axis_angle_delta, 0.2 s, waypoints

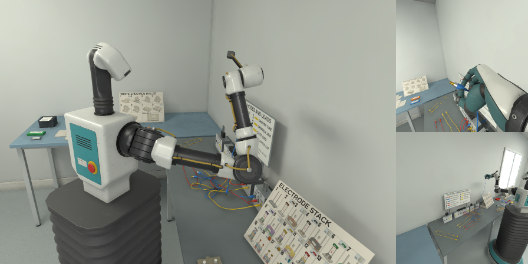R 457 -262 659, 36 75 -55, 89 -10 45, 0, tips 19 35 105, 19 57 107, 6 45 62, -10 43 56, -22 42 51. Base. Camera -549 -729 846, 79 49 -37, 54 -84 4

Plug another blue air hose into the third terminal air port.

position: 1.4 -0.1 3.6; rotation: 0.59 -0.65 -0.48 9.3; gripper: 0.0; thumb: 0.2 2.0 -1.2; index: 0.4 -1.9 -1.3; middle: 0.0 0.0 0.0; ring: 0.0 0.0 0.0; little: 0.0 0.0 0.0
base: 0.0 0.0 0.0
